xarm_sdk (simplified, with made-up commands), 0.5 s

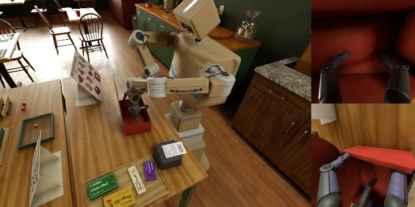R 405 -119 74, 59 -9 -80, -80 8 -60, 67, tips 0 -39 148, 0 45 146. L 397 46 18, 0 -1 -100, 1 100 -1, 66, tips 0 41 146, 0 -41 146. Base. Camera 502 773 825, -24 -71 -66, -96 30 2
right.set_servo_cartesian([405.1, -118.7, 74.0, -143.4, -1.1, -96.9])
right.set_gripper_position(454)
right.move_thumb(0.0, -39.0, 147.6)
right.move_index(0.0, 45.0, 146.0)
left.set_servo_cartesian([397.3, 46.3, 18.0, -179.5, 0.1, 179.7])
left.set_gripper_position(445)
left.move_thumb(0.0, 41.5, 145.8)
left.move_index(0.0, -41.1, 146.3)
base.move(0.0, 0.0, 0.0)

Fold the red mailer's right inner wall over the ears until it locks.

right.set_servo_cartesian([404.1, -122.3, 66.7, -147.5, -2.2, -95.9])
right.set_gripper_position(353)
right.move_thumb(0.0, -29.3, 145.2)
right.move_index(0.0, 33.0, 146.2)
left.set_servo_cartesian([396.1, 49.2, 7.9, -179.6, 0.0, 179.6])
left.set_gripper_position(510)
left.move_thumb(0.0, 49.0, 146.5)
left.move_index(0.0, -43.2, 147.7)
base.move(-0.1, 0.0, 0.0)
